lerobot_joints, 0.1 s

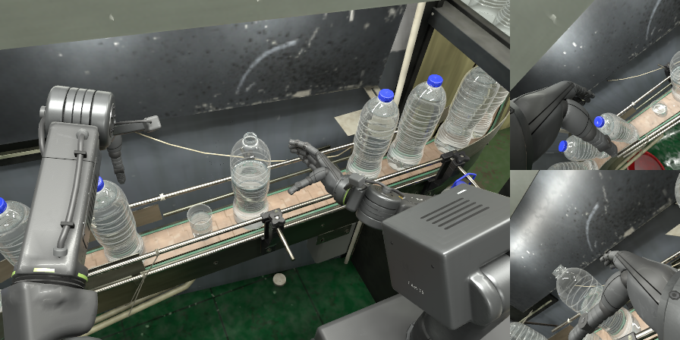R joints 47 36 -54 137 2 -65 142, 487 6 1144, 43 90 -10, 90 -43 0, 81, tips 13 -26 93, 17 105 94, 3 105 95, -11 105 92, -25 102 74. L joints -6 134 28 91 123 -68 22, 486 329 1313, 0 0 -100, -100 0 0, 81, tips 13 10 103, 18 -89 104, 3 -90 105, -11 -90 102, -24 -88 86. Torso joints 724. Camera -32 289 1842, 59 -24 -77, -37 -93 0
{"right_j1.pos": 47.3, "right_j2.pos": 35.6, "right_j3.pos": -53.9, "right_j4.pos": 137.4, "right_j5.pos": 1.5, "right_j6.pos": -65.1, "right_j7.pos": 141.8, "right_grip.pos": 100, "right_thumb_x.pos": 12.9, "right_thumb_y.pos": -26.4, "right_thumb_z.pos": 93.3, "right_index_x.pos": 17.5, "right_index_y.pos": 104.8, "right_index_z.pos": 94.3, "right_middle_x.pos": 3.1, "right_middle_y.pos": 105.4, "right_middle_z.pos": 95.2, "right_ring_x.pos": -10.6, "right_ring_y.pos": 105.4, "right_ring_z.pos": 92.3, "right_little_x.pos": -24.6, "right_little_y.pos": 101.6, "right_little_z.pos": 74.2, "left_j1.pos": -5.8, "left_j2.pos": 134.5, "left_j3.pos": 27.6, "left_j4.pos": 91.3, "left_j5.pos": 123.0, "left_j6.pos": -68.3, "left_j7.pos": 21.6, "left_grip.pos": 100, "left_thumb_x.pos": 12.7, "left_thumb_y.pos": 10.4, "left_thumb_z.pos": 103.3, "left_index_x.pos": 17.7, "left_index_y.pos": -89.0, "left_index_z.pos": 104.3, "left_middle_x.pos": 3.4, "left_middle_y.pos": -89.5, "left_middle_z.pos": 105.3, "left_ring_x.pos": -10.5, "left_ring_y.pos": -90.1, "left_ring_z.pos": 102.1, "left_little_x.pos": -23.7, "left_little_y.pos": -87.9, "left_little_z.pos": 85.7, "t1.pos": 724.0}

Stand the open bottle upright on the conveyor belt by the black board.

{"right_j1.pos": 51.2, "right_j2.pos": 33.7, "right_j3.pos": -53.0, "right_j4.pos": 141.2, "right_j5.pos": 4.8, "right_j6.pos": -75.4, "right_j7.pos": 140.2, "right_grip.pos": 100, "right_thumb_x.pos": 12.8, "right_thumb_y.pos": -26.3, "right_thumb_z.pos": 93.4, "right_index_x.pos": 17.4, "right_index_y.pos": 104.4, "right_index_z.pos": 94.1, "right_middle_x.pos": 3.3, "right_middle_y.pos": 105.1, "right_middle_z.pos": 95.2, "right_ring_x.pos": -10.4, "right_ring_y.pos": 105.1, "right_ring_z.pos": 92.8, "right_little_x.pos": -23.8, "right_little_y.pos": 101.2, "right_little_z.pos": 74.3, "left_j1.pos": -5.8, "left_j2.pos": 134.5, "left_j3.pos": 27.6, "left_j4.pos": 91.4, "left_j5.pos": 122.9, "left_j6.pos": -68.2, "left_j7.pos": 21.7, "left_grip.pos": 100, "left_thumb_x.pos": 12.7, "left_thumb_y.pos": 10.4, "left_thumb_z.pos": 103.3, "left_index_x.pos": 17.7, "left_index_y.pos": -89.0, "left_index_z.pos": 104.3, "left_middle_x.pos": 3.4, "left_middle_y.pos": -89.5, "left_middle_z.pos": 105.3, "left_ring_x.pos": -10.5, "left_ring_y.pos": -90.1, "left_ring_z.pos": 102.1, "left_little_x.pos": -23.7, "left_little_y.pos": -87.9, "left_little_z.pos": 85.7, "t1.pos": 724.5}
